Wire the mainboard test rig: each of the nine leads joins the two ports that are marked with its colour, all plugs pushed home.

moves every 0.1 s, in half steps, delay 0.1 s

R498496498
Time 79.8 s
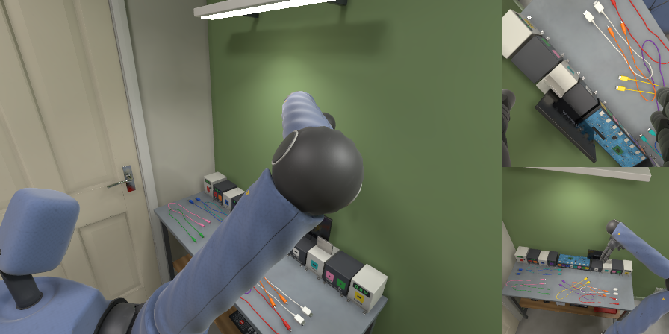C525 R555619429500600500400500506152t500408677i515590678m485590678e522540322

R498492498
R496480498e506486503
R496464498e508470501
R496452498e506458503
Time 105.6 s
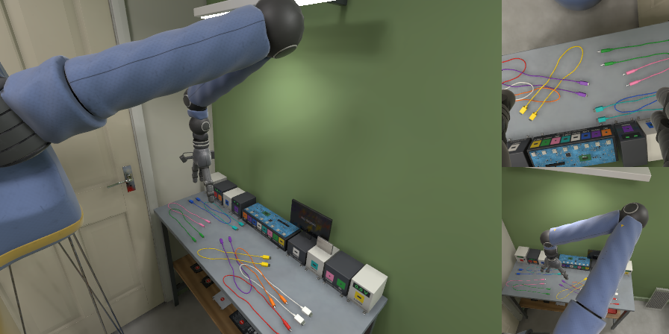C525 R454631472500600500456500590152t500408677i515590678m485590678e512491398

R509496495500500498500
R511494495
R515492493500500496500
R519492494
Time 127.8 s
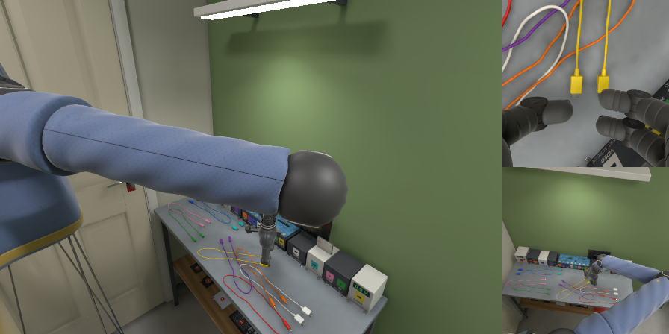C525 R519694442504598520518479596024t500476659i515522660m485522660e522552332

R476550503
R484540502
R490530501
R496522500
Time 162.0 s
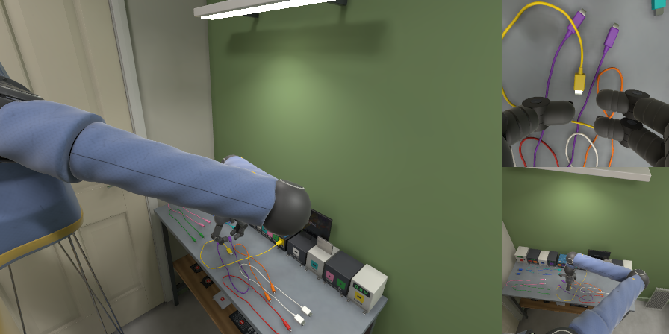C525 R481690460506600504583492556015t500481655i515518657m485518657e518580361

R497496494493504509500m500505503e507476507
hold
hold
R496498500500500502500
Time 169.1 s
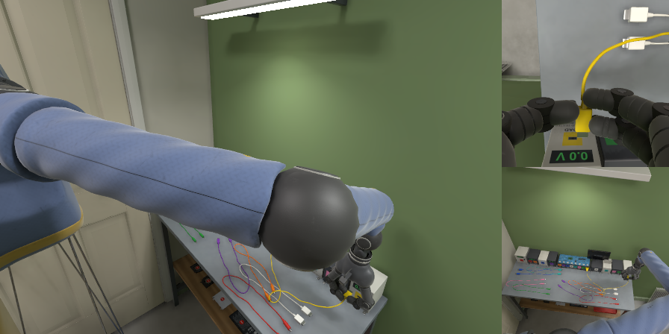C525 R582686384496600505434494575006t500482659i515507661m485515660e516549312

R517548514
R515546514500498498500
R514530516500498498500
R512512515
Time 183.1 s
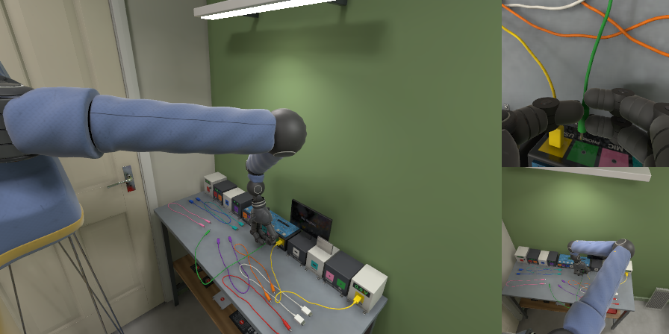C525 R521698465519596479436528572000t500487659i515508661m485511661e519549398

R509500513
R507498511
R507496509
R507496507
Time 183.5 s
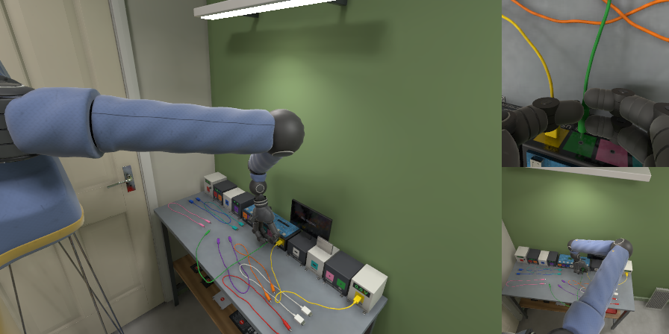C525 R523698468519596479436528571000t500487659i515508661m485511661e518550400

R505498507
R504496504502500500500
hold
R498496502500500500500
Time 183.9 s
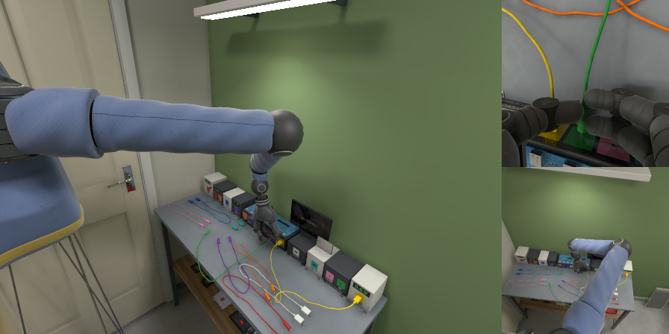C525 R525698468519596480436528571000t500487659i515508661m485511661e518550400

R498496502
R500496502t500522484i500482488m500480487
R502496504
R505496507
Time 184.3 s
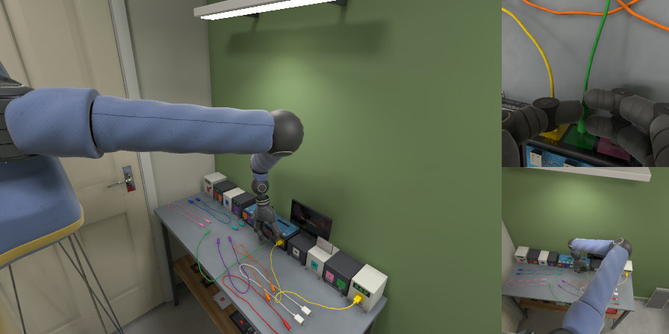C525 R525698469519596480436528572000t500487659i515508661m485511661e518550400

R507494509498500502500
R507494509
R509494511
R509494511500498500500
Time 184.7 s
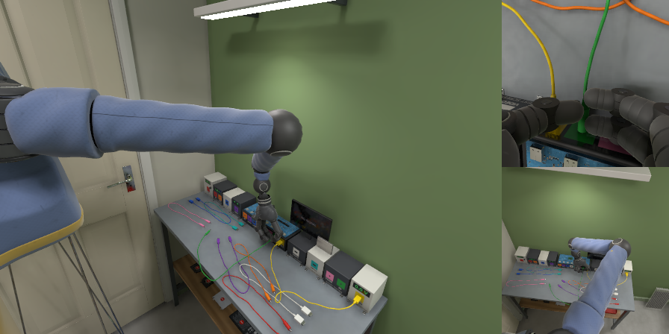C525 R526698470517596479435528571000t500487659i515508661m485511661e517550402

hold
R507494509500500500500
hold
hold
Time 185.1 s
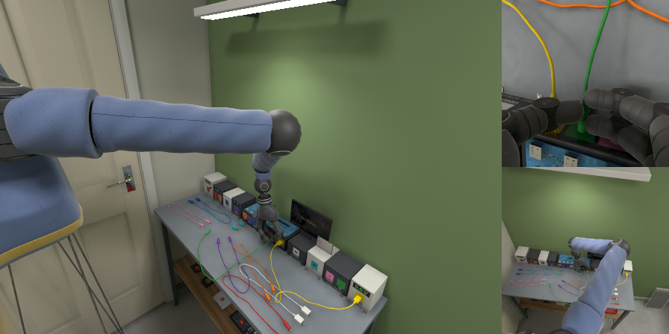C525 R526698470517596478435528571000t500487659i515508661m485511661e517551402

R502496504
R498496502
Rt500516489i500488491m500485491
R498496502t500504495i500500496m500497496
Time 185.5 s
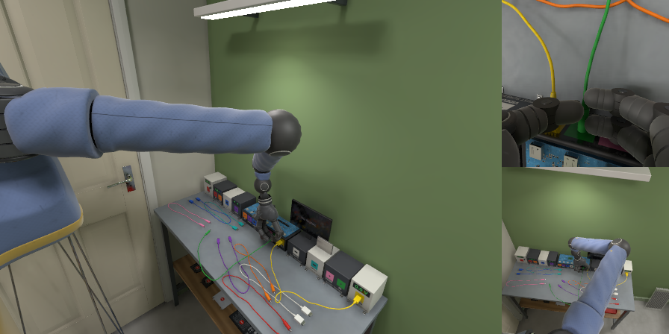C525 R526698470517596478435528571000t500487659i515508661m485510661e517551402

R498496502500500500500t500496499i500508498m500506498
Rt500495500i500510499m500507499
Rt500494500i500509500m500507500
Rt500497501i500504501m500503501
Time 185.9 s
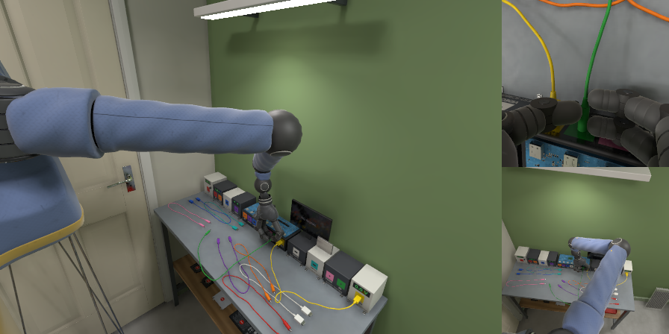C525 R527698470517596478435527571008t500484658i515514659m485514659e517551402

Rt500499500
R496494498
R490478497i500499500e502488498
R481464494502500502500e505478488
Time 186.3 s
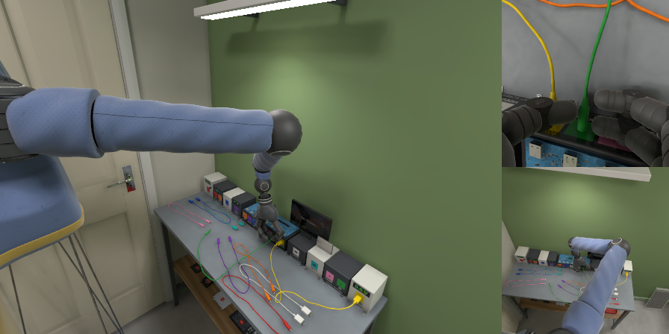C525 R526698470517596478435527571014t500481659i515518660m485518660e517550402

R473462485507500507500
R466466476515500512500
R444474480515494512500
R420470500515488512500t500498500i500503500m500502500
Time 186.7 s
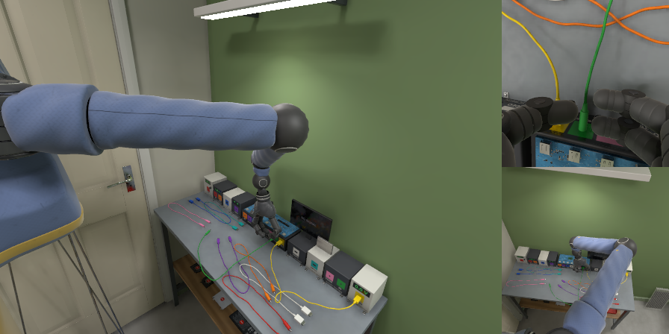C525 R521691467513598484434521572014t500481659i515517660m485518660e520545392

R401474524509482509500e503492494
R395478541505480507500i500502500e495494528
R392480549503478506500e489498547
R393480547503478506500
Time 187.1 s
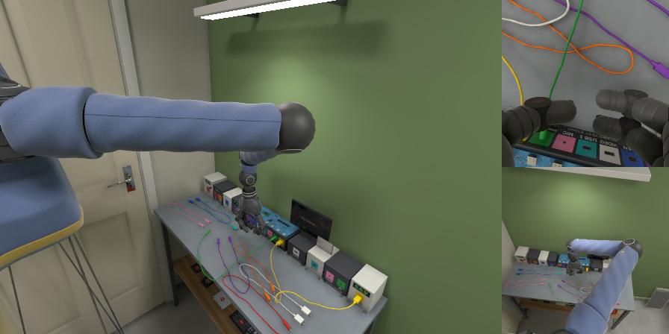C525 R502686472508599493424511565018t500479659i515519660m485519660e521543390

R393480543503478506500
R393480543504478504500
R393480545504478504500e482502556
R395480545503480506500e480498558
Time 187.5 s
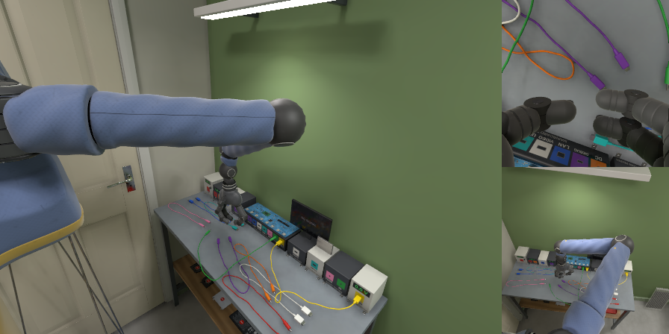C525 R476682483505600497413506549018t500479659i515519660m485519660e517543405

R401480544503480506500e478502556
R410484537503482506500e479504550
R431488527502486504500
R454490519502490502500
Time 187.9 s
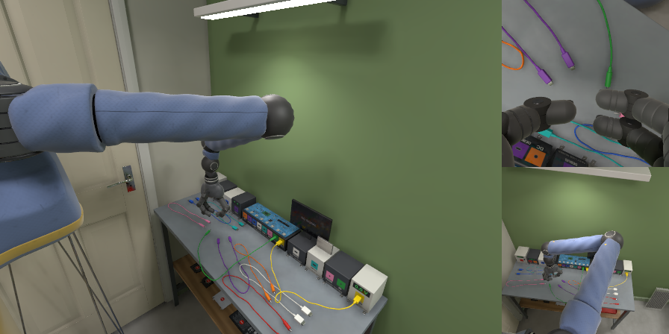C525 R458679491502600499408502538018t500479659i515519660m485519660e513543415

R475494509
hold
R496496500500500502500
hold
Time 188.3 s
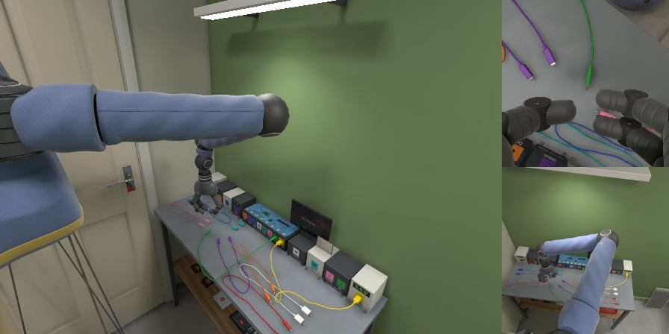C525 R452678494501600500406501534018t500479659i515519660m485519660e511543419

hold
R496516498500502500500
R492538495500504500500
R491556493500506500500
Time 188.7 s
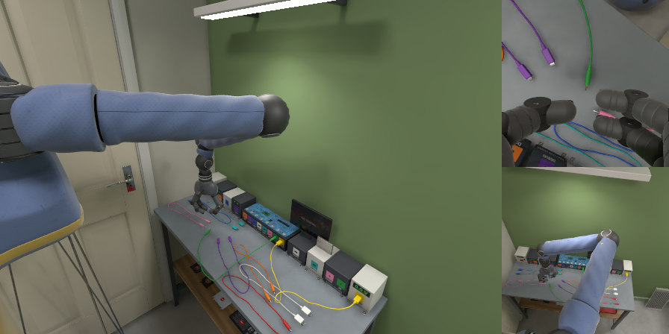C525 R451681493500600500406500535018t500479659i515519660m485519660e511546419

R491566491500508498500e494546503
R489572489500508498500e492550503
R489572491502508500500e492552499
R491564493502508500500
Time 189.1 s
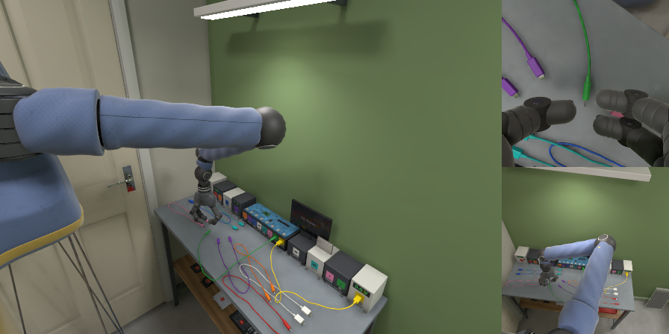C525 R450694492500600499408500539018t500479659i515519660m485519660e509554420

R495554493
R496540498500502500500
R496530500
R496522500
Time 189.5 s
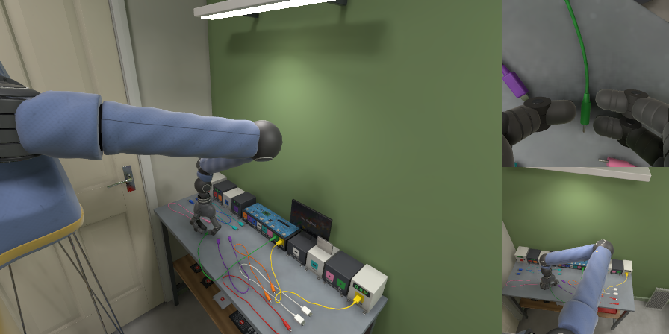C525 R449706491500600500410500543018t500479659i515519660m485519660e508563420

R496514500
R498506500
Rt500505501i500496501m500496501
hold
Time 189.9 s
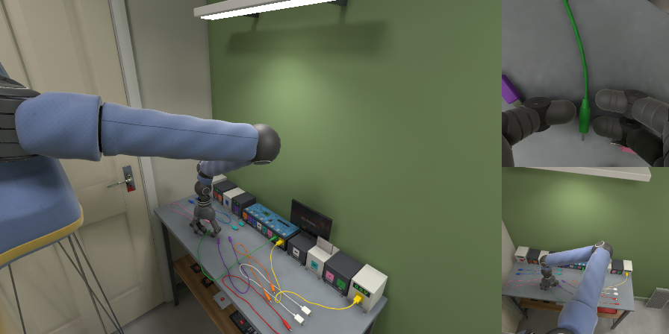C525 R449709491500600500410500543018t500479658i515519659m485519659e507565420

Ri500496501m500496501
Rt500503500i500495500m500495500
Rt500503500
Ri500496501m500496501
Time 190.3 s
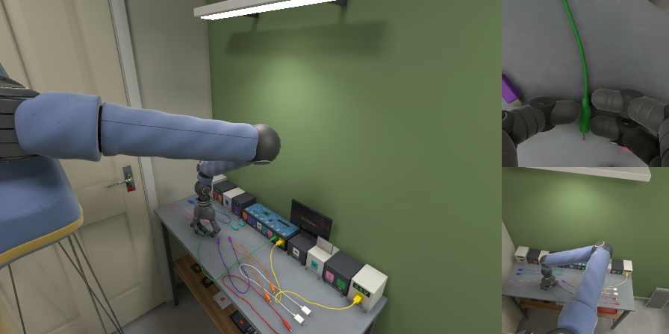C525 R449709491500600500410500543008t500484658i515515660m485515660e507565420

Rt500498501i500496501m500501501
Rt500501499i500498499m500498499
Rt500510495i500492496m500491496
Rt500518489i500487492m500486492
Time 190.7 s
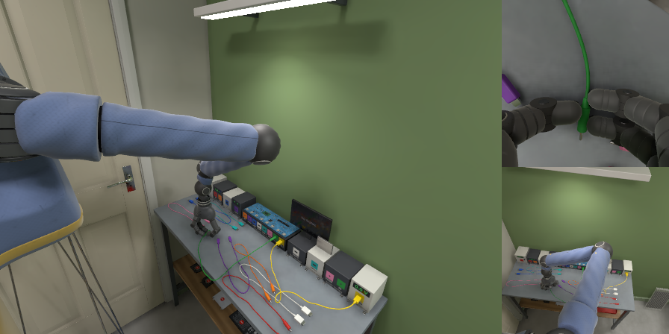C525 R449709491500600500410500543005t500485658i515511659m485512659e507565420

Rt500518489i500486492m500485492
Rt500515491i500487494m500487494
Rt500513493i500489495m500488495
Rt500511494i500490496m500490496
Rt500509496i500492497m500492497
Rt500507497i500494498m500493498
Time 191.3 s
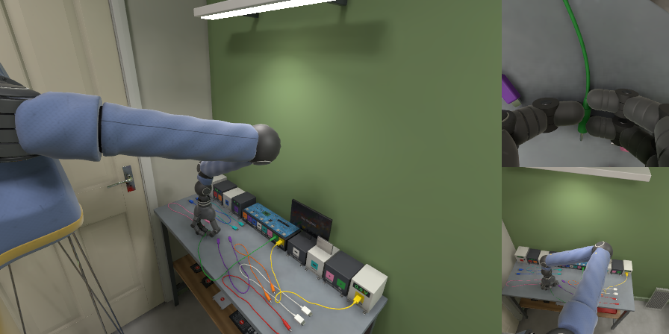C525 R449709491500600500410500543002t500487657i515511659m485512659e507565420

Rt500505498i500496498m500495498
Rt500502499i500497499m500497499
Rt500501500i500498500m500498500
R498498498
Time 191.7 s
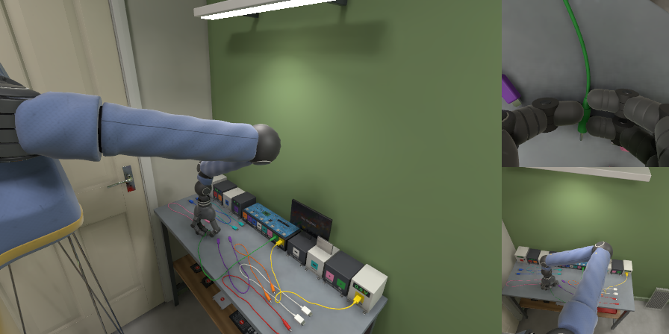C525 R449709491500600500410500543003t500486657i515511659m485512659e507565420

R498488498t500502500
R498478498500502500500t500503499m500497499
R498466500500504500500e506478497
R498450500500508498500i500498499e508468497
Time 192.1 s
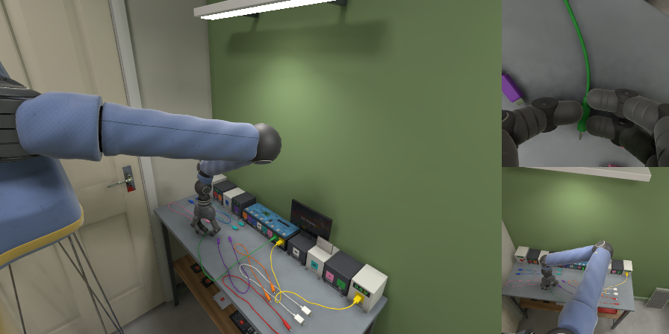C525 R449707491500600500410500543003t500486658i515511660m485512660e508564420

R498432500500514498500t500504498m500497499e511464493
R496422500500520500500i500497499e513462487
R498416498500522500500t500505498m500496499e514458485
R509416493498522500500i500496498m500495498e516454480
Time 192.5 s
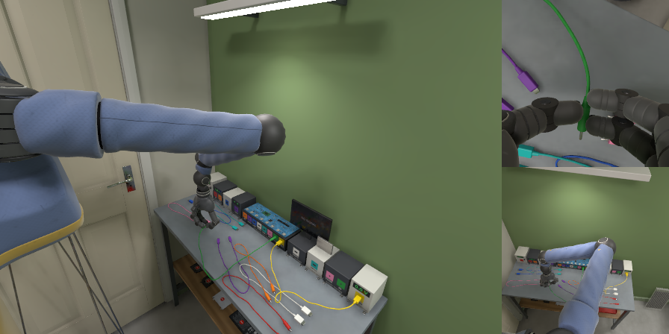C525 R449694491500600501415500552003t500486658i515511660m485511660e510556418

R522420482498522502500t500506497i500495498e522452464
R542438464498518500500m500494497
R560462448500512500500
R575484437500506500500t500508496i500494497m500493497
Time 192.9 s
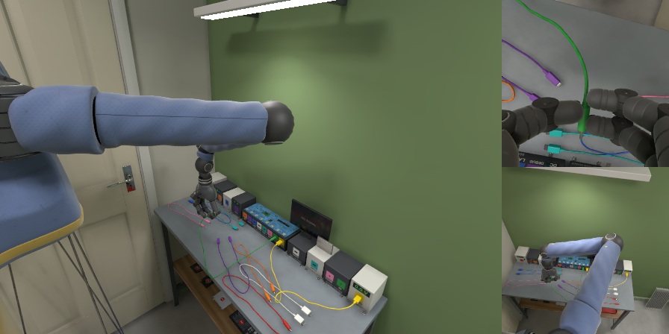C525 R456677485500600500425500566002t500486659i515510660m485511660e517545405

R581496434e530490403
R583502434e526488404
R583502434498502500500t500509495i500493496m500492496e522488406
R581502434
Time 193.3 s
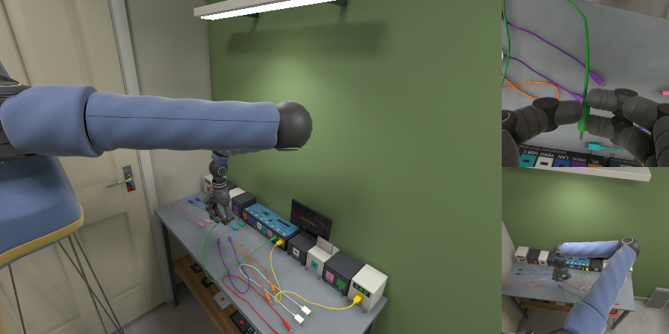C525 R472677472500600501426499567002t500487659i515510660m485511660e521543389

R581502434500502498500t500510494i500492496m500491495
R582502430e510498401
R582502430t500511493i500491495m500490495e505494410
R581502432e503492412
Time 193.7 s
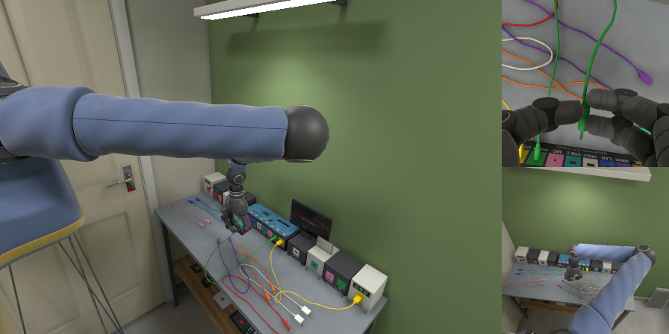C525 R490678458500600501427500568002t500487659i515510660m485511660e525542368

R583502434500502498500e501492414
R583502434t500512492i500490494m500489494e496496419
R583500434e496496423
R581500432500502500500t500513492m500488494e493494431
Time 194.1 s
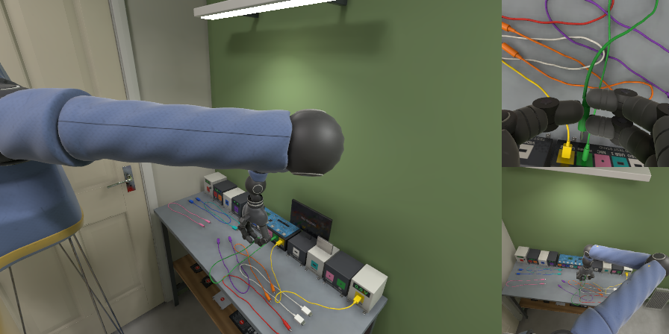C525 R509679443501600501427500568002t500487659i515510660m485511660e525540349

R581502432
R585498434500502498500t500514491i500489493m500487493
R581504432
R581500432498502498500t500515490i500488493m500487492e489500449
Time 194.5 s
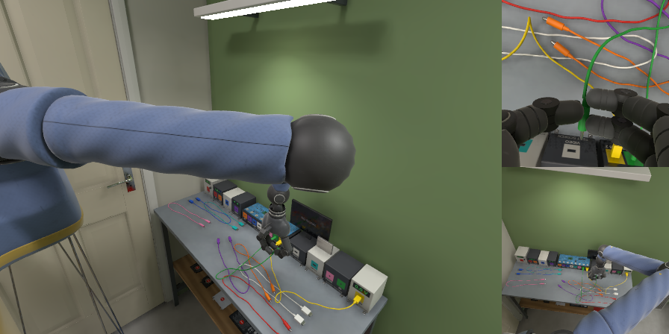C525 R528680428500600501428499569001t500487659i515510660m485511661e523539334

R581500432e490498457
R581502434500502498500e492496463
R583502432t500516489i500487492m500486491e490500463
R583498436e493502473
